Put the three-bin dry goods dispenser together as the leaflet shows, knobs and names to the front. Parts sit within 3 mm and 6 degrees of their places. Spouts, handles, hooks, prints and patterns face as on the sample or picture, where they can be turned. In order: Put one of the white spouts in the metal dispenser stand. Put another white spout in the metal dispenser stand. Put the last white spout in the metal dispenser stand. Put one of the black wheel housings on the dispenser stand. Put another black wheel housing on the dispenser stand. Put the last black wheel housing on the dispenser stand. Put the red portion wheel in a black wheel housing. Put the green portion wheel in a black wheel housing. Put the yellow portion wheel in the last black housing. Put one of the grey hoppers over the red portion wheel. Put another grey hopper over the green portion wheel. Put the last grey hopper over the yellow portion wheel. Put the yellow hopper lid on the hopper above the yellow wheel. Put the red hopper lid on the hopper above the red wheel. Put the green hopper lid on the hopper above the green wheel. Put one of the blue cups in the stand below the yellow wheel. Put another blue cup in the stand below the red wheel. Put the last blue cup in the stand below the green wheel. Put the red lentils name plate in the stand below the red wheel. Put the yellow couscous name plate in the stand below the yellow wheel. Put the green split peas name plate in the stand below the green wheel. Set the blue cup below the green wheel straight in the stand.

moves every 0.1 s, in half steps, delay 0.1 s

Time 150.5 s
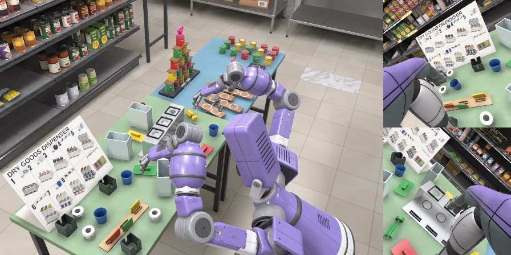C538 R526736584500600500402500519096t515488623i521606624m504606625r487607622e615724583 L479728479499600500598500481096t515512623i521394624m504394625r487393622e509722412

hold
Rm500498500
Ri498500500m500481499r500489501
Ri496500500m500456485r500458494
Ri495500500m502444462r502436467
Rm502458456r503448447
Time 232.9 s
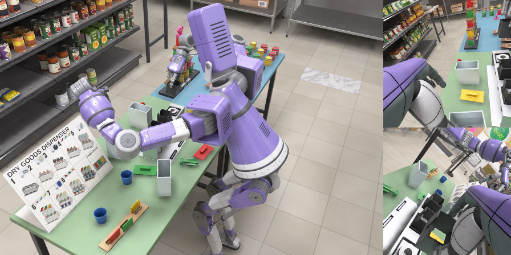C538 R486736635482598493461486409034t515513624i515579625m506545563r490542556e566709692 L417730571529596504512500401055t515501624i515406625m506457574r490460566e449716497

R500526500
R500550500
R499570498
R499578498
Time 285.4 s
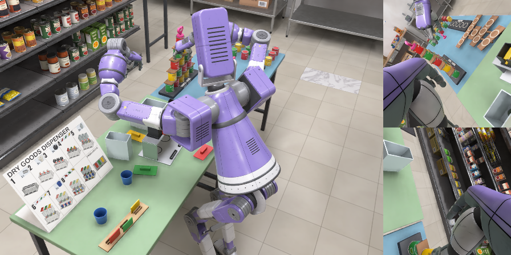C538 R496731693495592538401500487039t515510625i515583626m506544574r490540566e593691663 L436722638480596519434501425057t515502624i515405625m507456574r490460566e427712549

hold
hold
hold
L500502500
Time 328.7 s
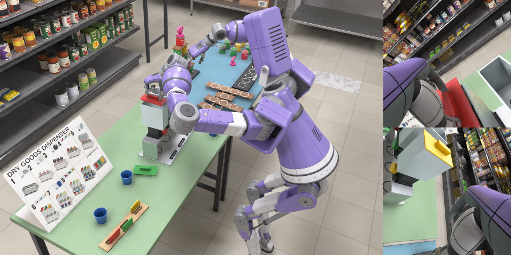C538 R512731678482592534411500454039t515510625i515583626m506544574r490540566e614691684 L465724588491599492592506462030t515485624i515426625m507455563r490457556e500693509

L501514502
L501516502
L500512500
L503506501
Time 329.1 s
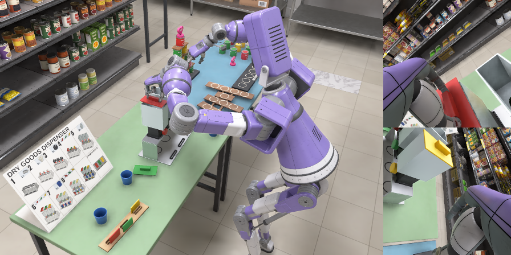C538 R512731678482592534411500454039t515510625i515583626m506544574r490540566e614691684 L465727588491599492593505463030t515485624i515426625m507455563r490457556e499694509

L506502501
L508500502
L507502503
L503504501504498495500
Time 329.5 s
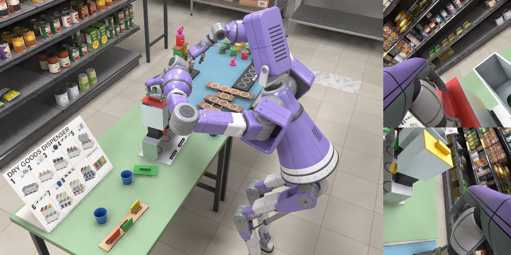C538 R512731678482592534411500454039t515510625i515583626m506544574r490540566e614691684 L466727589491599492593505463030t515485624i515426625m507455563r490457556e499695509

L496508498508498490500e502504487
L491510494511500488500e503504482
L491510494510500489500e502510480
L492514495505500492500
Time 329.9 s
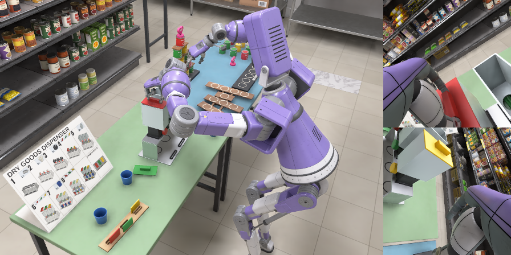C538 R512731678482592534411500454039t515510625i515583626m506544574r490540566e614690684 L465728588498600499593501463030t515485624i515426625m507455563r490457556e500696506

L496520498
L500524500
L500524500
L499526498
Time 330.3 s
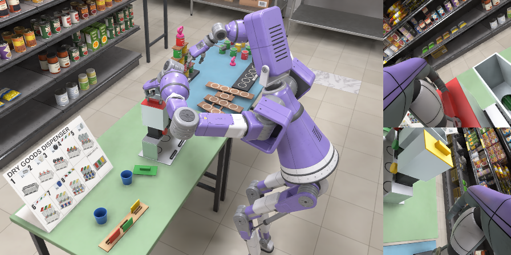C538 R512731678482592534411500454039t515510625i515583626m506544574r490540566e614690684 L465729588499600500593501463030t515486624i515426625m507455563r490457556e500697505

L497526499499500498500
hold
hold
L499516498t500488499i501511499
L499508498t500496500i500504500
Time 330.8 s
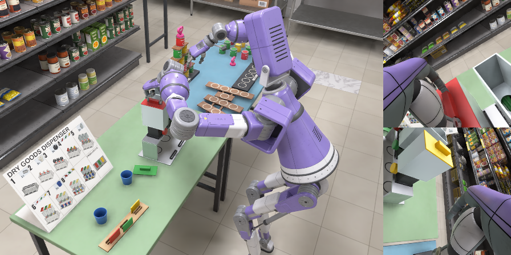C538 R512731678482592534411500454039t515510625i515583626m506544574r490540566e614690684 L465729588500600501593500463030t515486624i515426625m507455563r490457556e500697505

L500504500t500501500i500499500
L500504500t500501500
L500502500t500502500i500498500
L500498500t500502500i500498500
L500490500t500505500i500492500m500500502r500501502
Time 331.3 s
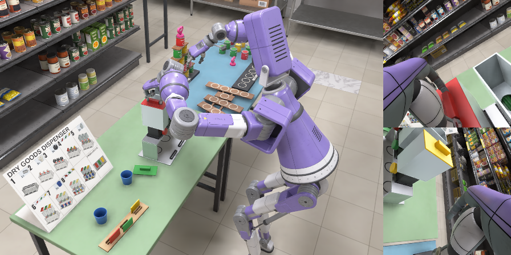C538 R512731678482592534411500454039t515510625i515583626m506544574r490540566e614690684 L465729588500600500593500463034t515488624i515424625m507455563r490457556e500697506

L500480500t500510500i500486500m500501505r500501505
L500468500i500487500m500500506r500501505
L501462497t500505500m500500506r500501505
L505470481500496500500i500497500m500500506r500501505
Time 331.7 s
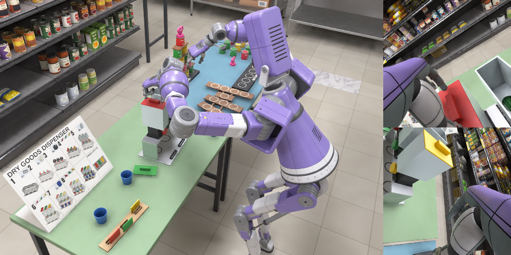C538 R512731678482592534411500454039t515510625i515583626m506544574r490540566e614690684 L465723588500600500593500463050t515498624i515410625m507456569r490458561e500694506

L509486461500494500500r500501504
L511498442500494500500r500501503e515496448
L511510430500492500500m500500501r500501502e518508437
L501536426500490500500e518526435
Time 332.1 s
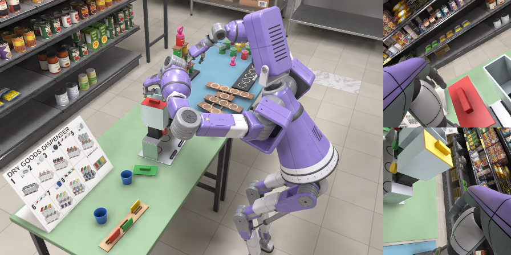C538 R512731678482592534411500454039t515510625i515583626m506544574r490540566e614691684 L467722576500600500595500468050t515498624i515409625m507456573r490460565e503695496

L489564429500490500500e521532435
L475590438499488498500
L468604445499488498500
L464608454500488500500
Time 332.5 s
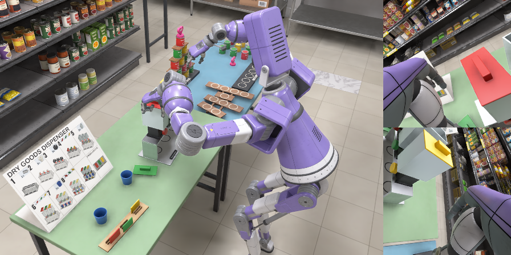C538 R512731678482592534411500454039t515510625i515583626m506544574r490540566e614690684 L464737563500600500597500476050t515498624i515409625m507456574r490460566e507703484

L465612458498488501500
L466614464500488500500
L472616470501490502500e507534489
L479618478501490502500e502530499
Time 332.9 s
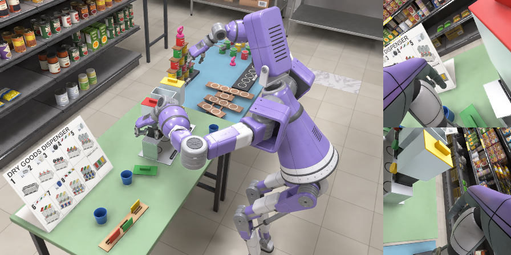C538 R512731678482592534411500454039t515510625i515583626m506544574r490540566e614690684 L456765554500600500599500485050t515498624i515409625m507456574r490460566e509712480

L485618483500488500500e496536509
L493604493500490500500e494534513
L499582498501494502500e493528516
L501554502501496502500
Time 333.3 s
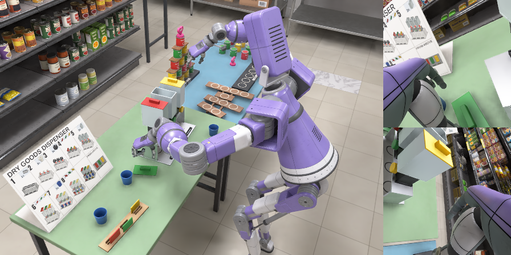C538 R511731678482592534411500454039t515510625i515583626m506544574r490540566e614691684 L454786551501600500600499491050t515498624i515409625m507456574r490460566e508719482

L503536501
L500516500
hold
hold
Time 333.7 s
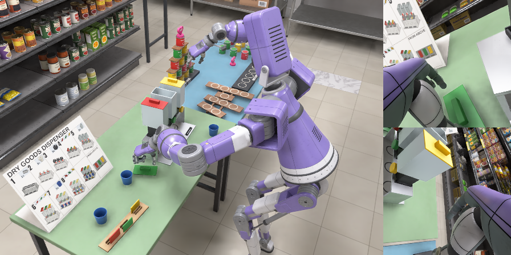C538 R512731678482592534411500454039t515510625i515583626m506544574r490540566e614691684 L454793552500600500600500493050t515498624i515409625m507456574r490460566e508721483

hold
L503508501t500494500i500506500
L503520501
L502530499i500506500
L500534500t500495500i500506500
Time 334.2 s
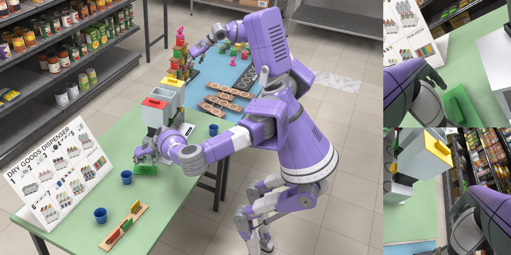C538 R512731678482592534411500454039t515510625i515583626m506544574r490540566e614691684 L454797551500600500600500493042t515492624i515415625m507456574r490460566e508723484

L500530500t500495500i500506500
L500524500i500505500
L500512500t500496500i500505500
Lt500497500i500505500
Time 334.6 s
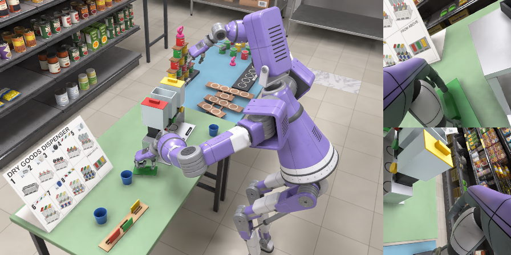C538 R512731678482592534411500454039t515510625i515583626m506544574r490540566e614691684 L454802551500600500600500493035t515488624i515420625m507456574r490460566e508725485

Lt500496500i500505500
Lt500496500i500505500
L500500500t500497500i500503500
Lt500492499i501508499m500500498r500500498
Lt501486498i502513498m500500497r500500497
Lt501486498m500500497
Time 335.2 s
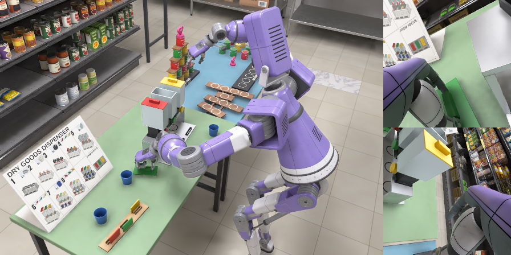C538 R512731678482592534411500454039t515510625i515583626m506544574r490540566e614691684 L454802552500600500600500493030t515485624i515425625m507456572r490460564e508725485

L500498500t501484498i502515497m500500497r500500497
L500490500t501485498m500500497r500500497
L500476500m500500497
L500454500498502501500i501515497m500500497r500499497
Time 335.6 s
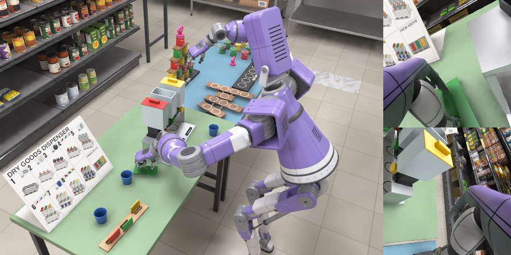C538 R512731678482592534411500454039t515510625i515583626m506544574r490540566e614691684 L454800552500600500600500493029t515485624i516425625m507456569r490460561e508724485

L500432500498504501500e503472486
L500406500498504501500m500500497r500499497e504460483
L500390500497506499500e506456482
L501380502497508499500m500500497r500499498e507458484
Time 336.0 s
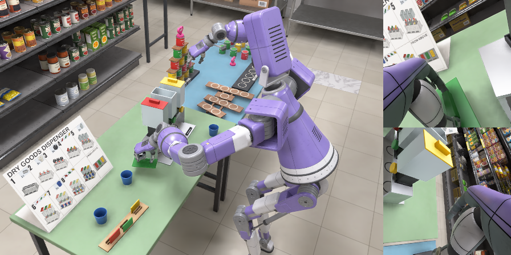C538 R512731678482592534411500454039t515510625i515583626m506544574r490540566e614690684 L454783552499600499599501490029t515485624i515425625m507456565r490459558e509716481

L501376502497508502500e506460487
L502376503497508502500e503462493
L504372510498510501500e499460503
L509376518497510499500e492460514
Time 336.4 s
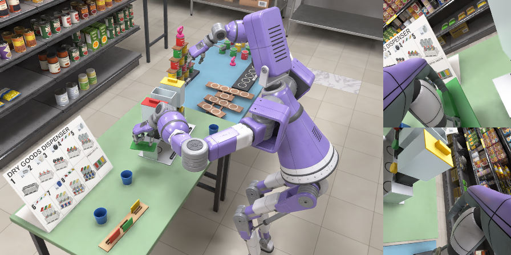C538 R512731678482592534411500454039t515510625i515583626m506544574r490540566e614690684 L455752552497600497598502483029t515485624i515425625m507456563r490458557e510708479

L512376528497508502500e490456525
L521388541497508502500
L528392556497510502500
L534406571497510502500
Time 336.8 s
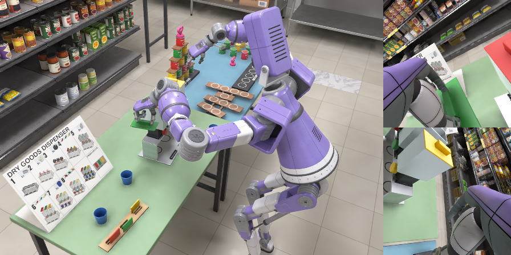C538 R512731678482592534411500454039t515510625i515583626m506544574r490540566e614690684 L459726561495600495597503476029t515485624i515425625m507456563r490458557e506698487

L540422588498508501500
L543442603498508501500e480452590
L540462610497510502500e486454596
L538488618497510502500
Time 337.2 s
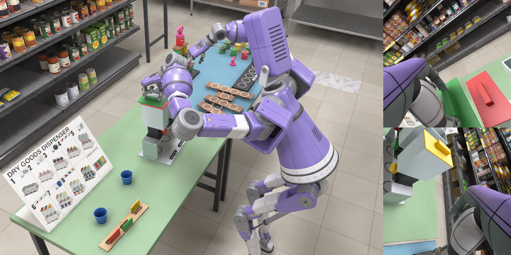C538 R512731678482592534411500454039t515510625i515583626m506544574r490540566e614690684 L468713583494600493595504469029t515485624i515425625m507456563r490458557e502688507

L531514615499508503500
L525528605499508503500
L519530592499506503500
L514530564499504503500e501506556
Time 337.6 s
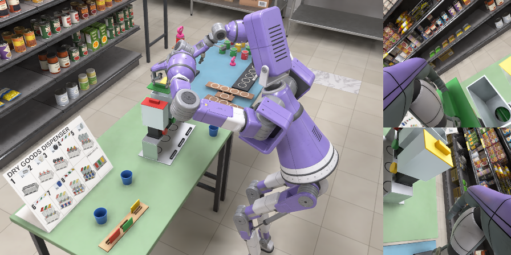C538 R511731678482592534411500454039t515510625i515583626m506544574r490540566e614690684 L473716604492599492593505464029t515485624i515425625m507456563r490458557e500688527

L509528537501504502500e501506528
L503526517e499506510
L500524504500502500500e497510499
L500514500
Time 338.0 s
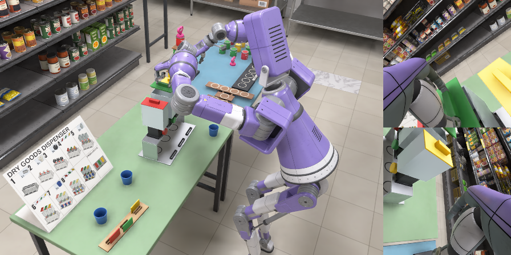C538 R512731678482592534411500454039t515510625i515583626m506544574r490540566e614691684 L474722611491599492592505462029t515485624i515425625m507456563r490458557e500689531

L500504500
hold
hold
L499506498
L499512498502498499500
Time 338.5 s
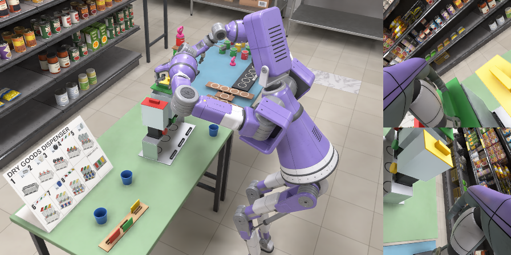C538 R512731678482592534411500454039t515510625i515583626m506544574r490540566e614691684 L474724611491599492592505461029t515485624i515425625m507456563r490458557e500690531

L499514498
L500512500
L503508501
L507502503
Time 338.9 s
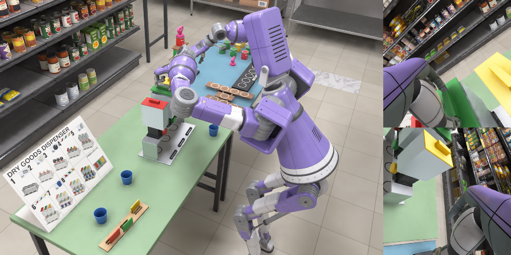C538 R512731678482592534411500454039t515510625i515583626m506544574r490540566e614691684 L474726611491599492592505462029t515485624i515425625m507456563r490458557e499691530

L508500502
L506500501
L502504499504500495500
L496508498508500490500
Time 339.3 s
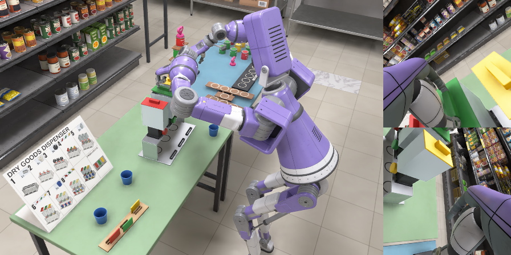C538 R512731678482592534411500454039t515510625i515583626m506544574r490540566e614691684 L475727611493600494593504462029t515485624i515425625m507456563r490458557e499692530

L491508494511500488500
L491510494510500489500t502485498m500499499r500499499
L495516496506500491500
L499520498
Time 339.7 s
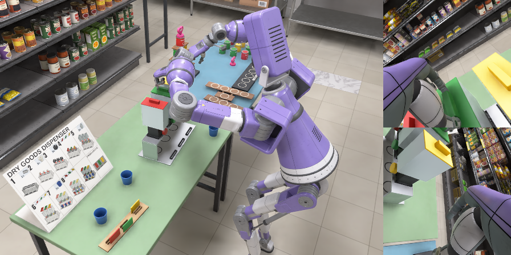C538 R512731678482592534411500454039t515510625i515583626m506544574r490540566e614691684 L474728611500600500593500462030t515485624i515425625m507455563r490457556e498695526

L500524500
L500526500
hold
hold
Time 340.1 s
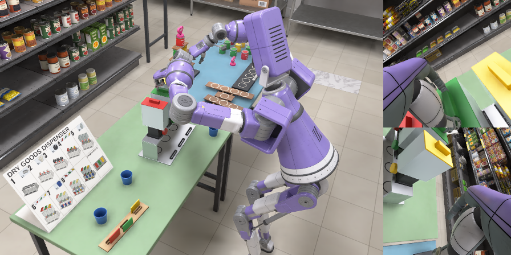C538 R512731678482592534411500454039t515510625i515583626m506544574r490540566e614691684 L474729611500600502593501462030t515485624i515425625m507455562r490457556e498696526

hold
L500514500t500492499i501507499
L500506500t500499500i500500501
L500504500t500501500i500499500
L500502500t500502500i500499500
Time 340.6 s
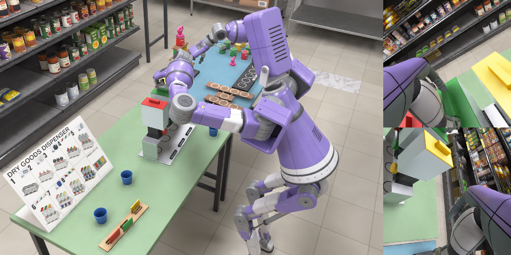C538 R512731678482592534411500454039t515510625i515583626m506544574r490540566e614691684 L474729611501600501593500462032t515486624i515424625m507455562r490457556e498695526

L499500498t500502500i500498500
L499498498t500503500i500497500
L500488500t500508500i500489500m500501504r500502504
L501474502498502501500t500511500i500486500m500502507r500501505e505480504
L501454502495508503500t500508500i500489500m500501509r500501505e507472507
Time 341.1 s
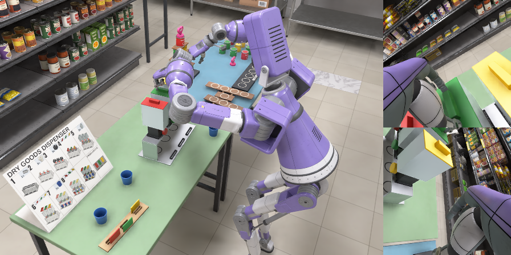C538 R511731678482592534411500454039t515510625i515583626m506544574r490540566e614691684 L474726611501600500592500462044t515494624i515413625m507456566r490458559e499693527

L503440501493514504500m500501507r500501506e509468506
L514440500489520505500i500499500m500500505e511464510
L535448500485526507500r500501504
L566458497484534512500
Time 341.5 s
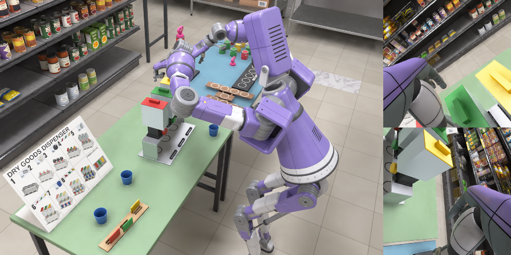C538 R511731678482592534411500454039t515510625i515583626m506544574r490540566e614690684 L477715610497600494587500451050t515498624i515409625m507457573r490459564e501686528

L590472494482540513500
L596498495483542515500r500500501
L587526500483542518500e504492502
L571560505484544519500e499506506
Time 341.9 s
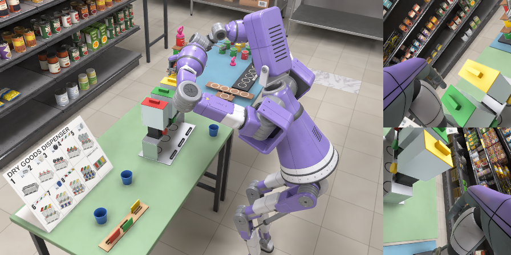C538 R512731678482592534411500454039t515510625i515583626m506544574r490540566e614691684 L495712609482597484568501427050t515498624i515409625m507457574r490460566e502682528

L558586511485546521500
L546606514486546523500
L534612514489542521500
L526602512493538519500e489544509
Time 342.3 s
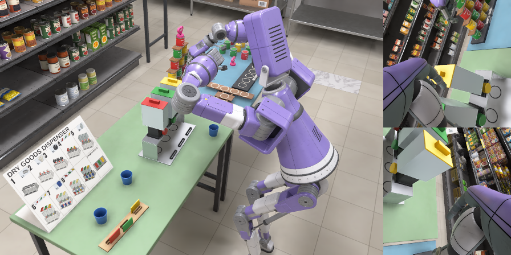C538 R512731678482592534411500454039t515510625i515583626m506544574r490540566e614690684 L507734612457589484536500407050t515498624i515409625m507457574r490460566e500691531

L521584511495532515500
L514556508497520511500
L509534504500512507500
L504516502499506503500
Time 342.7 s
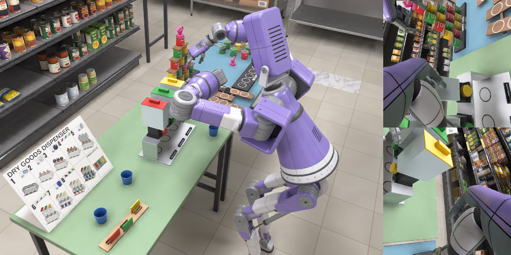C538 R512731678482592534411500454039t515510625i515583626m506544574r490540566e614691684 L510747614447584490519500402050t515498624i515409625m507457574r490460566e498697533

L500504500
hold
hold
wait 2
L497500499
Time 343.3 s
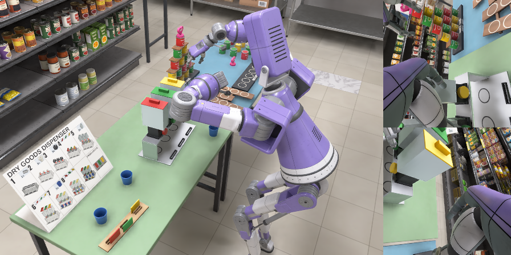C538 R512731678482592534411500454039t515510625i515583626m506544574r490540566e614691684 L510748614447584490518500402050t515498624i515409625m507457574r490460566e498697533

hold
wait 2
Lt500501500i500499500m499500501
Lt500504500i502496500m499499512
Lt500509500i505493500m498488533
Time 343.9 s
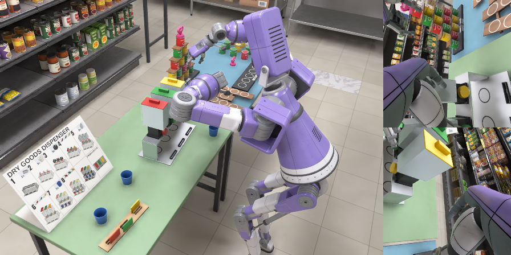C538 R512731678482592534411500454039t515510625i515583626m506544574r490540566e614691684 L510748614447584490518500402053t515500624i516406625m506457581r490460566e498697532

Lt500512499i506491500m499458547
L498500501t500511499i506490499m500445539
Li504493499m502454518
Lm502472503
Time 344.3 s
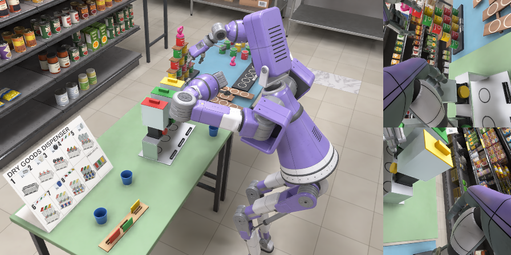C538 R512731678482592534411500454039t515510625i515583626m506544574r490540566e614691684 L509748614447584490518500402096t515512623i522395625m505407626r490460566e498697532

Li501499500m501487499
hold
L503502501500502500500t500491502i500504501m500506500
L510508501499506503500t500490502i500509501m500512500
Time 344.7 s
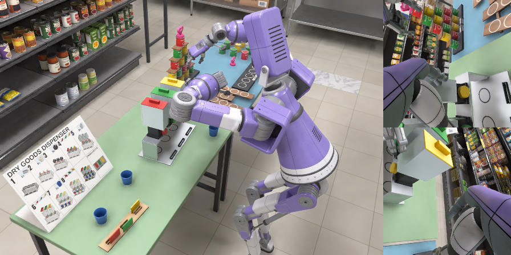C538 R512731678482592534411500454039t515510625i515583626m506544574r490540566e614691684 L510748614447584490518500402096t515511623i523396625m506395625r490460566e498697532

L521516499500512507500t500491501i500512500m500512500
L533526501498520513500t500495500m500505500
L548538501499530517500t500497500i501502499m500503500
L562550502500538523500t499500500i501500500m500501500e500522526
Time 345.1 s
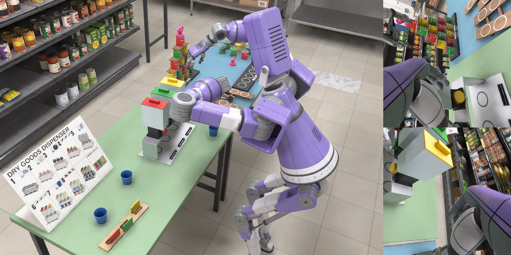C538 R512731678482592534411500454039t515510625i515583626m506544574r490540566e614691684 L518755615437577501499500400079t515501625i524407625m506407625r490460566e498700535

L571558501502544527500t500495501i500503501m500504500r500500499e502528534
L572560502504546526500t500497500i500501500m500501500r500501500
L572560502507546526500t500496500i500503500m500502500r500500499
L573562500509548525500t500492500i500505500m500504500r500500497
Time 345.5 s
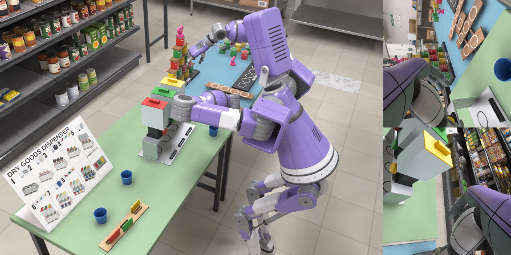C538 R512731678482592534411500454039t515510625i515583626m506544574r490540566e613691684 L534768616427562528464500407073t515497625i524410625m506409625r490460565e499709543

L566562499512548523500t500502500i500499500m500499500r500500501
L554568500515546524500t500502500r500500501e504556507
L538570497515544521500e506566482
L520564497514536515500e498572447
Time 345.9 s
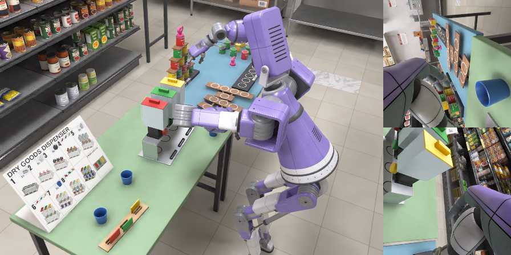C538 R512731678482592534411500454039t515510625i515583626m506544574r490540566e614690684 L544780617431548555438500422074t515498625i524409625m506408625r490460566e500723544

L502556496512528511500e499566434
L498542497507518507500e502546450
L497526499502508503500e503526475
hold
